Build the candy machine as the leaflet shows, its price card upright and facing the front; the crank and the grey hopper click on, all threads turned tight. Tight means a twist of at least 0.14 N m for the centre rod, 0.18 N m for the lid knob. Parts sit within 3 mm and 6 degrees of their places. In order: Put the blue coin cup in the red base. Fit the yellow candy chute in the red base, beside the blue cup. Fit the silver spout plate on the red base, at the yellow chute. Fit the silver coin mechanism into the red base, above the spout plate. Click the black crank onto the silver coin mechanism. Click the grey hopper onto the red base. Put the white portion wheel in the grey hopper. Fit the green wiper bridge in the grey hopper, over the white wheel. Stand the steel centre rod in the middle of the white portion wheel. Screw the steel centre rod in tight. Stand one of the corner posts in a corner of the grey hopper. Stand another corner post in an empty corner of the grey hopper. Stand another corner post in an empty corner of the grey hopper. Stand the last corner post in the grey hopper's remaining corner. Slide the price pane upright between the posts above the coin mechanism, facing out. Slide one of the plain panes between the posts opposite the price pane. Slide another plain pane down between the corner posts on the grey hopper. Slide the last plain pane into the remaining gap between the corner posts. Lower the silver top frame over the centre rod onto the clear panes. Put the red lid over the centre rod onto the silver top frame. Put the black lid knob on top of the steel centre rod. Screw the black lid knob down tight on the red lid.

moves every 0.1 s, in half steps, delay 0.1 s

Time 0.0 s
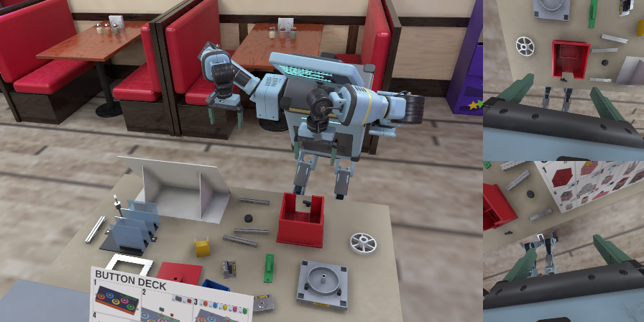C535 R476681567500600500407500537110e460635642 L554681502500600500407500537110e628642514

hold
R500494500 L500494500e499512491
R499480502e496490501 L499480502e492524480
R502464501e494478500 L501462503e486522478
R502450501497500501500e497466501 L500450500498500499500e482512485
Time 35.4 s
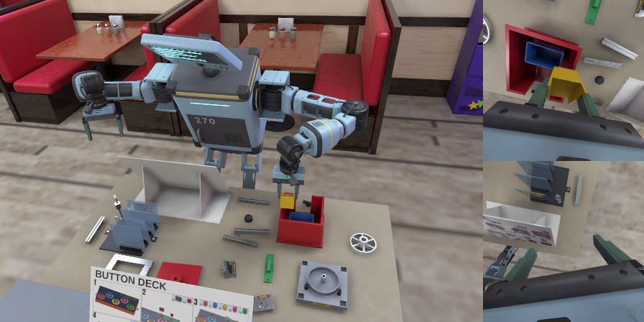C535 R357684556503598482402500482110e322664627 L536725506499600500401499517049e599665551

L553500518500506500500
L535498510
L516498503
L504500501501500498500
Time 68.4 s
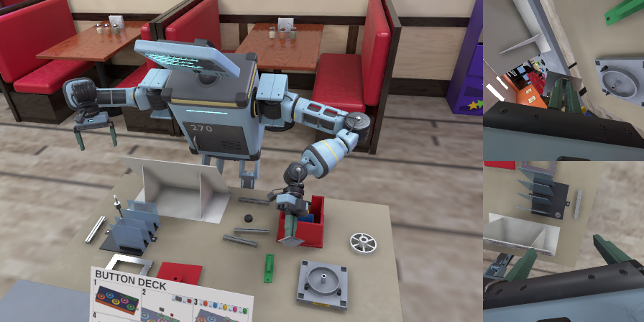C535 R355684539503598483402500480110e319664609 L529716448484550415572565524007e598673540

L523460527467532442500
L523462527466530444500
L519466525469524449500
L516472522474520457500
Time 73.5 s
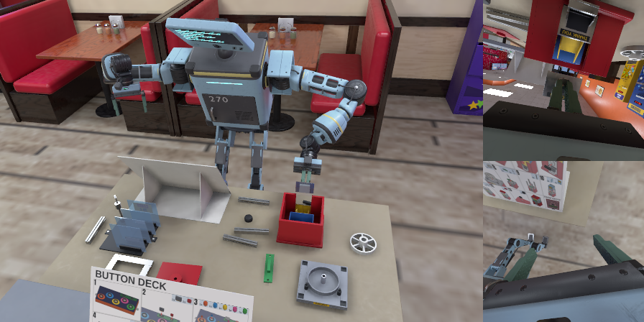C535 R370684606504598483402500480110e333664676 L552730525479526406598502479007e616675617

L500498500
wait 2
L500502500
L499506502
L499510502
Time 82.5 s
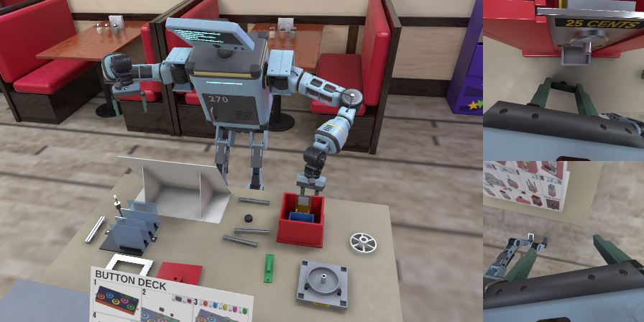C535 R370684606504598483402500480110e333664676 L559764537490597476409501542045e610681606

L500494500500500500490
L500488500500500500490
L500478500
L500470500
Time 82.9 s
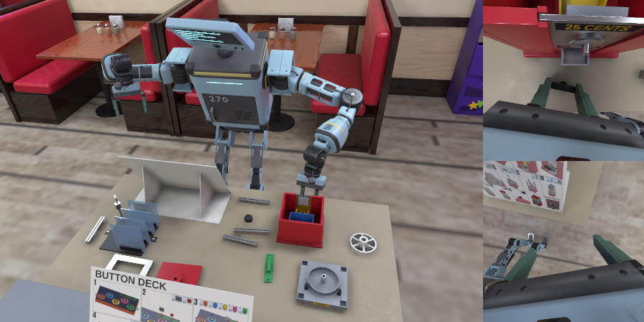C535 R370684606504598483402500480110e333664676 L559763538490597476409501542045e610681606

L500470500
L500476500
L500486500
hold
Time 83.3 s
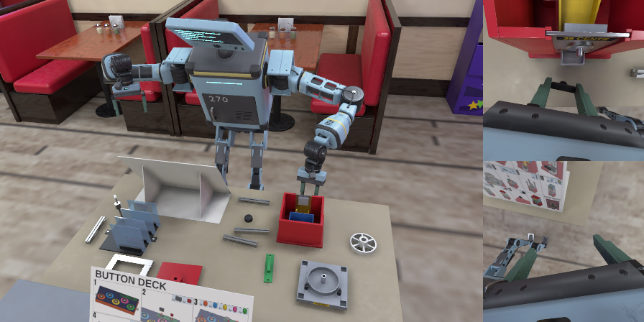C535 R370684606504598483402500480110e333664676 L559757538490597476409501542045e611678607

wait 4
L500502500
hold
hold
hold
L500488500496508499500
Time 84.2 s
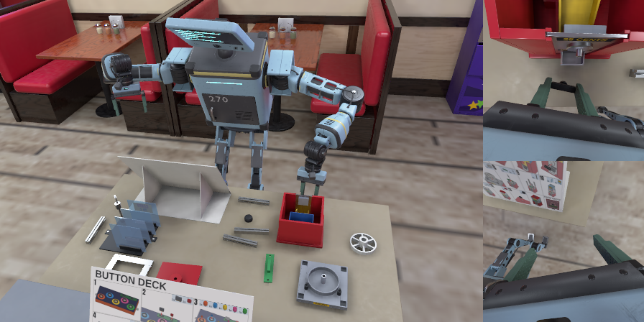C535 R370684606504598483402500480110e333664676 L559757538490597476409501542045e611679607

L498472499492516497500
L499450497487528494500
L501432496482540490500
L502412494475550485500
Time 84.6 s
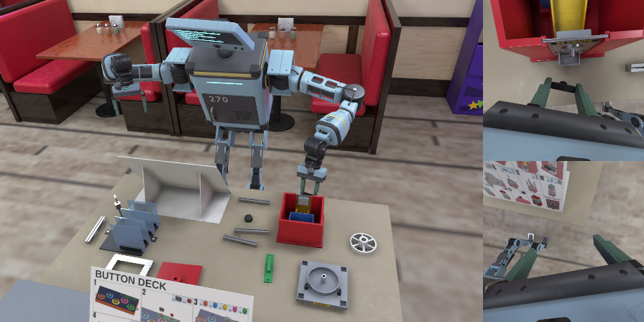C535 R370684606504598483402500480110e333664676 L559751537489595472415505552045e612676609

L499402496472556482500
L498396495472558478500
L498396493472556476500
L500394494473556474500
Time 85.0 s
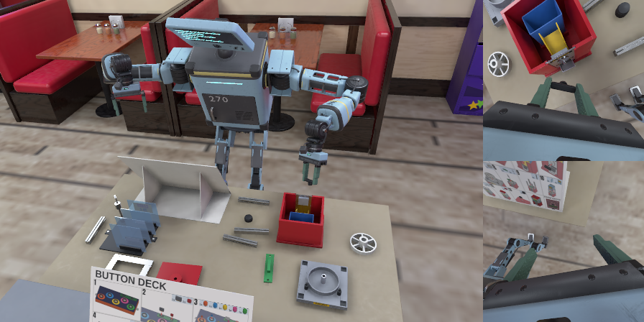C535 R370684606504598483402500480110e333664676 L559731536487590459444528578045e616670616

L500394494471556473500
L500394494470554471500
L498398495469552468500
L492410497470550464500
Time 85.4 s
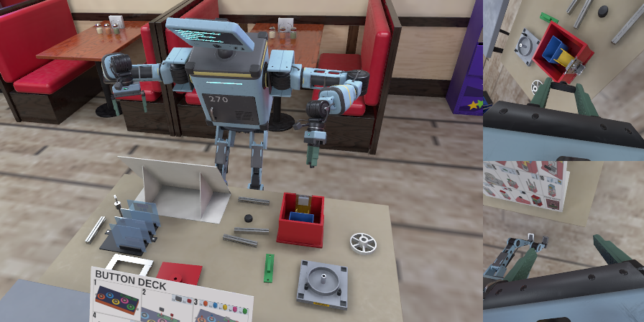C535 R370684606504598483402500480110e333664676 L559708535486582445487553584045e619665622

L488430498471548462500
L484466499469548462500
L483502501467546459500
L487544502468544457500
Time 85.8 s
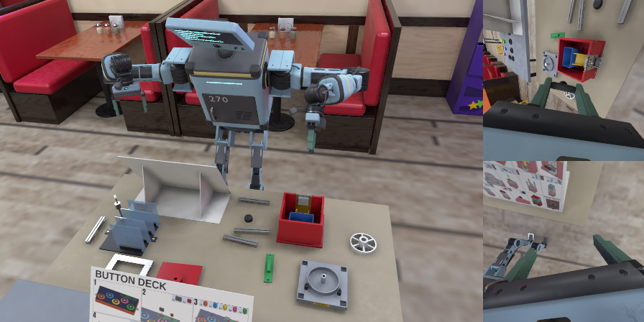C535 R370684606504598483402500480110e333664676 L556693535485572433532568566045e620663625

L489572501469542456500
L494590500471540456500
L499594497471536456500
L501592498471534454500
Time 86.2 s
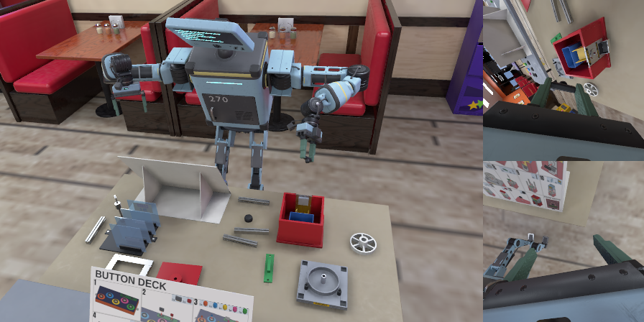C535 R370684606504598483402500480110e333664676 L554706535484561422570562534045e620663628

L500590500469532454500
L501590498470530452500
L501592498471528450500
L501586498472524452500
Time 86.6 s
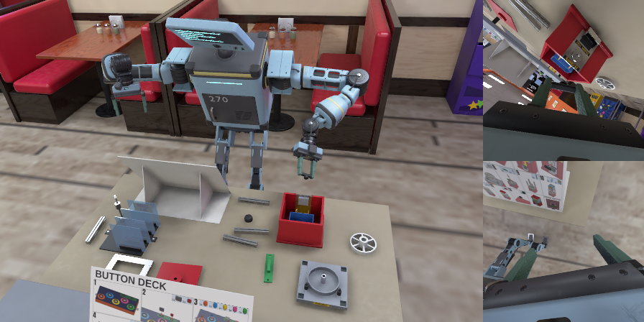C535 R370684606504598483402500480110e333664676 L554726534483548414593538503045e619668624

L498576499472522457500e486542468
L498558499478516465500e486534472
L499536497485512476500e488522479
L500522500494506487500
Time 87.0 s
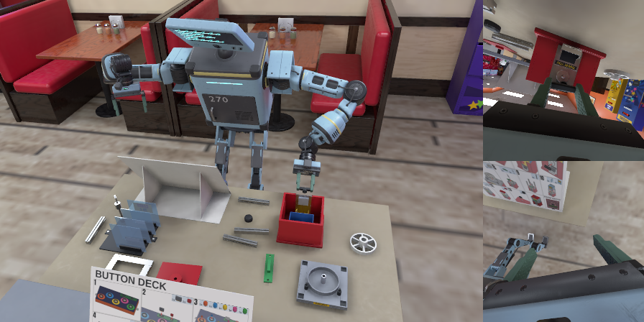C535 R370684606504598483402500480110e333664676 L554743534482537409598505483045e616677617

L500508500498502495500
hold
hold
hold
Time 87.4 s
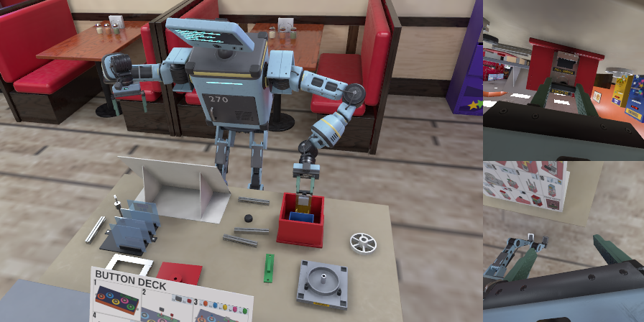C535 R370684606504598483402500480110e333664676 L554746534482535408598499480045e615678616

L499500496497500501500
L498500489
L497502484497502503500
L496502482496502505500
L498504482
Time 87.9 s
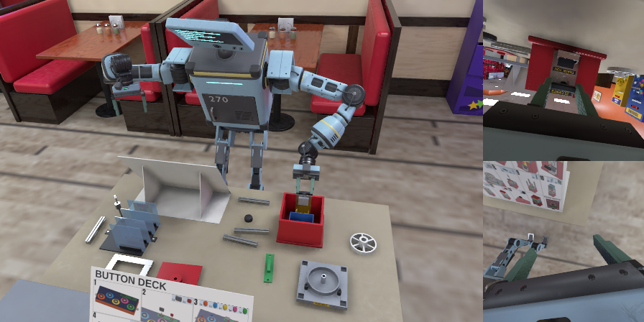C535 R370684606504598483402500480110e333664676 L553746532481533408598500480045e615679615

L497502484497500501500
L496500486
L498500489
L498500487
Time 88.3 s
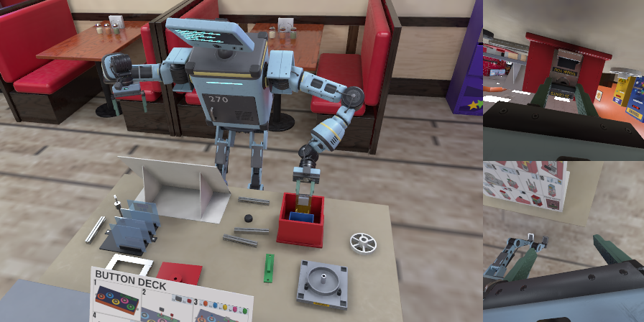C535 R370684606504598483402500480110e333664676 L553746529480531407598501479045e614681613

L498500487
L499500489
L499500489
hold
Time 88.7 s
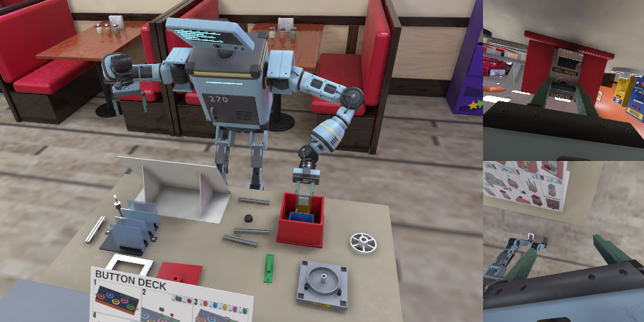C535 R370684607504598482402500480110e333664676 L552746527480531407598501479045e613681612

hold
L498500489
L498500487
L498500482
L496500480
L497500478
L496500475
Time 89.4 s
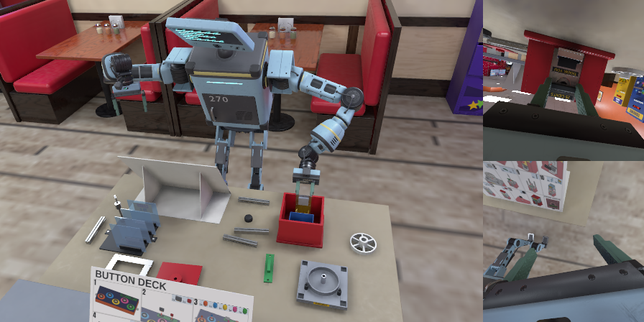C535 R370684607504598482402500480110e333664676 L552746527480531407598501479045e613682612

hold
L497500478
L497500484
L499500489
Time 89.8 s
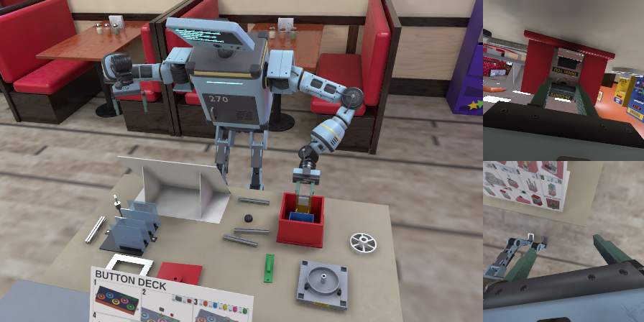C535 R370684607504598482402500480110e333664676 L552746527480531407598501479045e613682612

L499500496
L501500503
L501500504
L500500506
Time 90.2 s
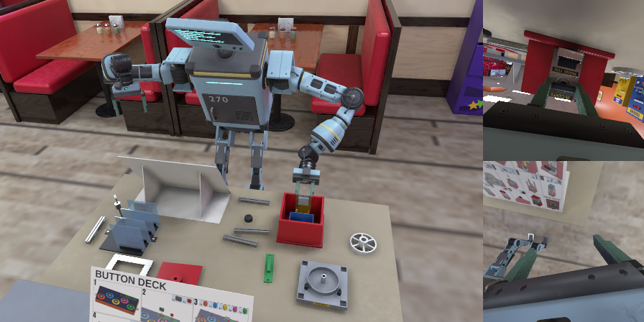C535 R370684606504598483402500480110e333664676 L552746527480531407598501479045e613681612

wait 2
L501500504
L501500503
L500500500
L500500500502500501517
L501500498
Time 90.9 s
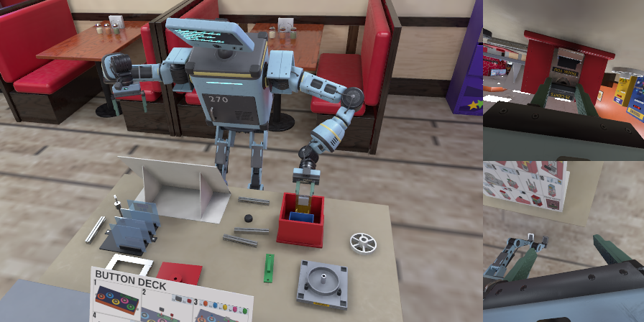C535 R370684606504598483402500480110e333664676 L552746527480531407598501479045e613682613

hold
L500500500500498500500
L499500502
L501498509
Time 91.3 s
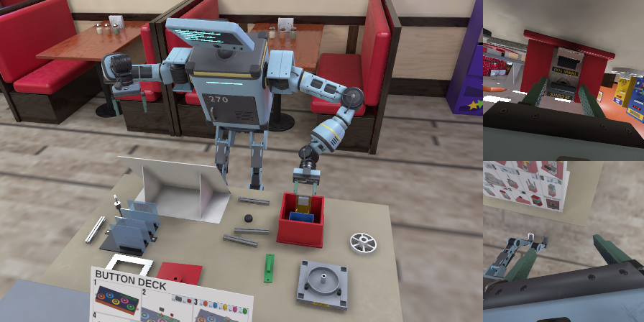C535 R370684606504598483402500480110e333664676 L552746527480531407598501479062e613681613

L504494518
L508490532
L508488539
L507488534
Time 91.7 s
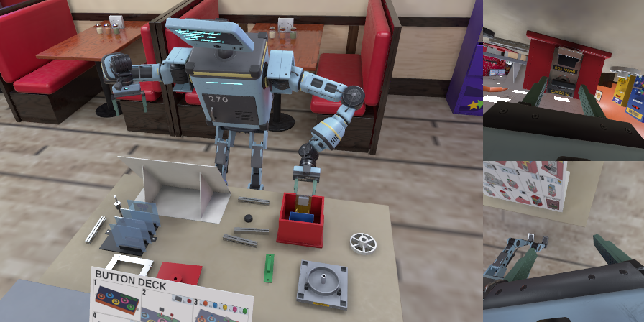C535 R370684606504598483402500480110e333664676 L553745531480531407598501479062e615680615

L505492523
L502496511
hold
hold
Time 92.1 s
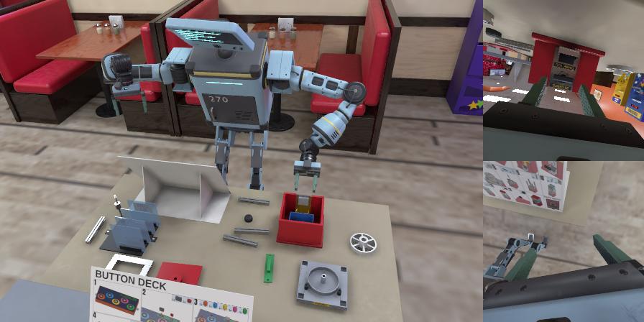C535 R370684606504598483402500480110e333664676 L554743536480531407598501480062e616677618

hold
L498498499504498506497
L494496498510494514496
L490494499518488527500
L486492497526482536500
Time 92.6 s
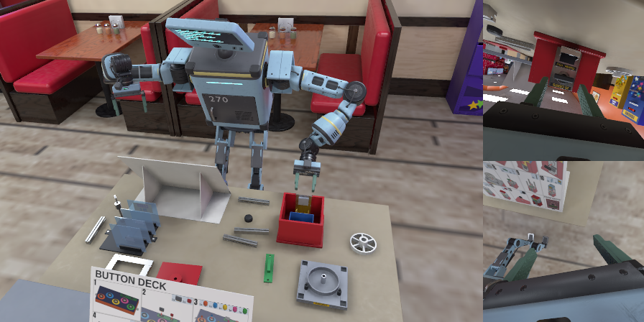C535 R370684606504598483402500480110e333664676 L554743536480534408598506482058e617677618

L483486494533474545500
L479486495538470551496
L476486496539466553500
L478486497540462551500
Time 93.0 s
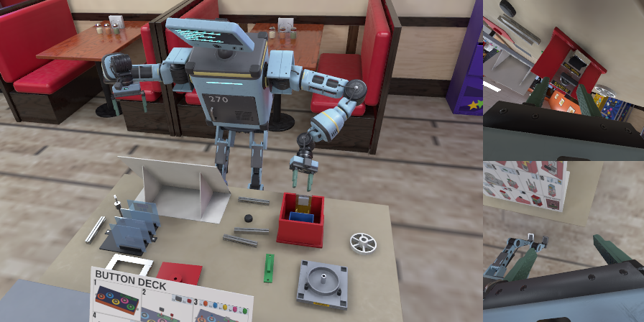C535 R370684606504598483402500480110e333664676 L550740535483548414592539504054e617675617

L478486497538460549500
L476488496537458546496
L474492495538454545500
L474492495538450543500e481502462
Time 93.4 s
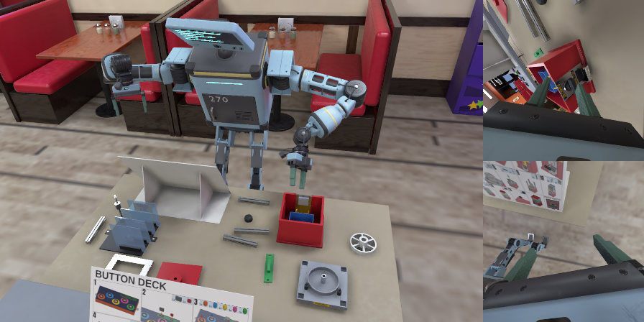C535 R370684606504598483402500480110e333664676 L545737534485565426565563542050e615675614

L474492495537448540500
L474492495536446538495
L475494498535446533500
L473492497534444531500
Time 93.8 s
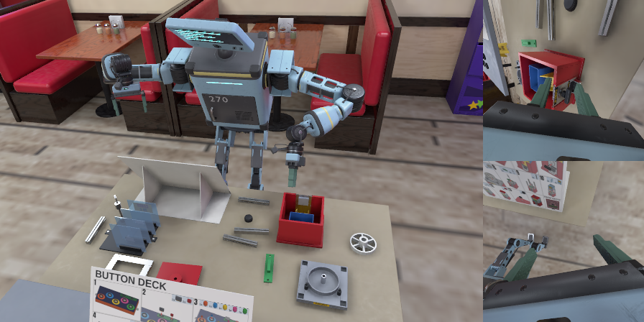C535 R370684606503598483402500480110e333664676 L540736533488580441522560577045e610676606

L473492497535440529500
L473492497533438526500
L474490495533438522500
L474490495532436517500e460504455
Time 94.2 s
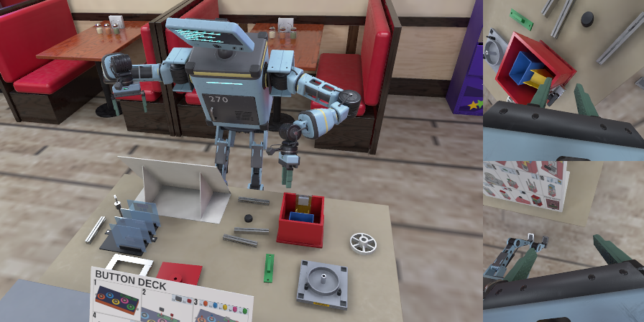C535 R370684606503598483402500480110e333664676 L534734533492591458473538588045e604679597

L473494497531434515500e458504456
L473496497530434512500e455506457
L473498497529434508500
L472498495528434505500
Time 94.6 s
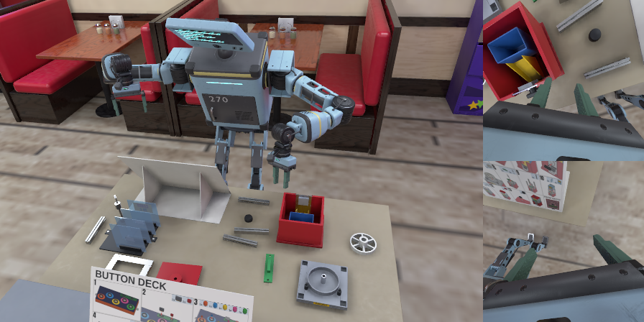C535 R370684606503598483402500480110e333664676 L528733532496597478430513570045e595680587

L473502497525438502500
L477502499521448501500
L485500499515462501500
L492500499509476499500
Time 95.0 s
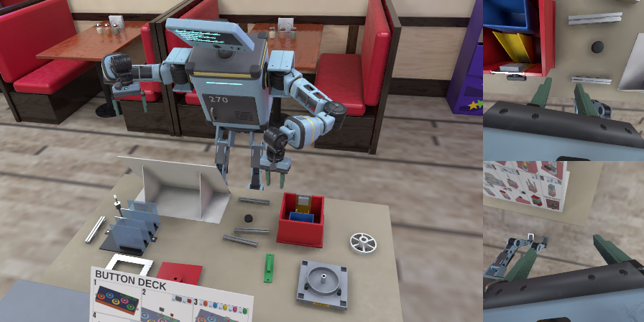C535 R370684606503598483402500480110e333664676 L523733532499600496406501534045e585683580

L496500499504488499500
hold
hold
hold
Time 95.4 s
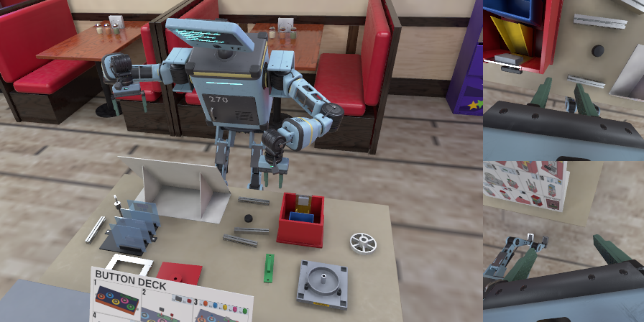C535 R370684606504598483402500480110e333664676 L521732532500600500403500523045e583683579

B501501500
B503504500
B507508500
B510513500
B514517500
